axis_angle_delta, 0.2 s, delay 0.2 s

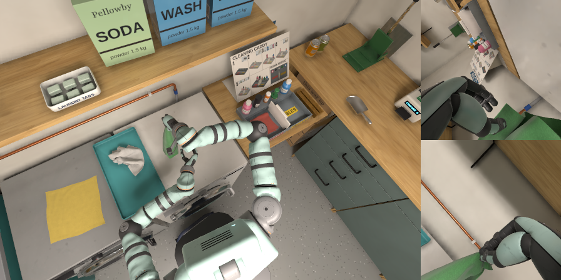R 559 -125 375, 38 0 -93, 93 0 38, 0, tips 12 33 105, 18 38 104, 3 41 106. L 493 -158 182, 97 -4 -24, 4 100 0, 22, tips 13 -22 104, 18 -56 105, 3 -56 105. Base. Camera 130 12 1234, 29 -26 -92, -59 -81 4

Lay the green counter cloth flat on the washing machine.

right position: 0.0 0.1 0.0; rotation: -0.99 0.10 0.09 0.1; thumb: 0.2 1.1 -0.4; index: -0.2 -0.5 -0.3; middle: 0.1 -0.4 -0.2
left position: 2.7 -0.1 -0.7; rotation: -0.12 0.13 -0.98 0.1; gripper: 2.2; thumb: 0.0 -0.1 0.0; index: 0.0 0.1 0.0; middle: 0.0 0.0 0.0
base: 0.0 0.0 0.0
